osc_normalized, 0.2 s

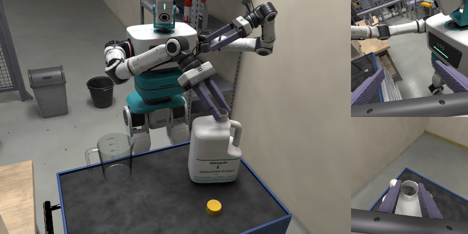R 739 -60 275, 69 33 -64, 43 -90 0, 41. L 337 113 344, -25 -82 -51, -94 34 -8, 128. Camera 1402 -528 791, -75 35 -56, 39 92 4

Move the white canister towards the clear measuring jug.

[-0.099, -0.028, 0.031, -0.005, -0.001, 0.212, 0.52, 0.000, 0.000, 0.000, 0.000, 0.000, 0.000, -1.00]
